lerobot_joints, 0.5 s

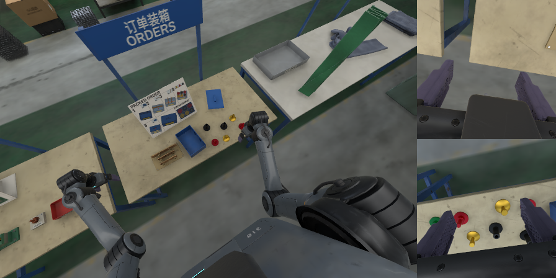R joints -5 -3 25 105 -2 -100 -23, 368 -395 246, 0 0 -100, 0 100 0, 94. L joints 21 8 21 70 -15 -93 -7, 527 418 239, 0 0 -100, 0 -100 0, 94. Torso joints 742. Base. Camera 208 -28 1029, 31 -18 -93, -51 -86 0
{"right_j1.pos": -4.8, "right_j2.pos": -2.6, "right_j3.pos": 25.0, "right_j4.pos": 105.3, "right_j5.pos": -1.9, "right_j6.pos": -99.9, "right_j7.pos": -23.2, "right_grip.pos": 100, "left_j1.pos": 20.9, "left_j2.pos": 7.5, "left_j3.pos": 20.8, "left_j4.pos": 70.5, "left_j5.pos": -14.6, "left_j6.pos": -92.7, "left_j7.pos": -7.4, "left_grip.pos": 100, "t1.pos": 741.7, "forward.pos": 0.0, "left.pos": 0.0, "turn_left.pos": 0.0}

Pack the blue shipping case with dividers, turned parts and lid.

{"right_j1.pos": -4.8, "right_j2.pos": -2.6, "right_j3.pos": 25.0, "right_j4.pos": 105.3, "right_j5.pos": -1.9, "right_j6.pos": -99.8, "right_j7.pos": -23.2, "right_grip.pos": 100, "left_j1.pos": 20.9, "left_j2.pos": 7.6, "left_j3.pos": 20.8, "left_j4.pos": 70.5, "left_j5.pos": -14.6, "left_j6.pos": -92.7, "left_j7.pos": -7.5, "left_grip.pos": 100, "t1.pos": 741.6, "forward.pos": 0.0, "left.pos": 0.0, "turn_left.pos": 2.5}
